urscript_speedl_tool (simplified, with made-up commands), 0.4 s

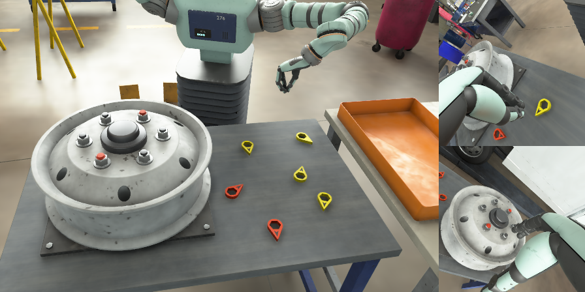R -165 314 1095, 0 100 0, -17 0 -99, 81, tips 13 -10 103, 18 89 104, 3 90 105. L 224 554 968, 0 100 0, 100 0 -8, 0, tips 12 -33 105, 18 -40 105, 3 -41 105. Base. Camera 783, 3 63 77, 100 -4 0

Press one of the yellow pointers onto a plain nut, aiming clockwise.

right: speedl(in_tool([0.001, 0.000, 0.000, 0.00, 0.00, 0.00]), a=5)
right: rq_move(0)
right: set_thumb([0.000, 0.000, 0.000])
right: set_index([0.000, 0.000, 0.000])
right: set_middle([0.000, 0.000, 0.000])
left: speedl(in_tool([0.048, 0.083, 0.148, 0.00, 0.01, -0.65]), a=5)
left: rq_move(84)
left: set_thumb([-0.001, 0.073, 0.002])
left: set_index([0.000, -0.077, 0.001])
left: set_middle([0.000, -0.068, 0.001])
set_base([0.000, 0.000, 0.000])
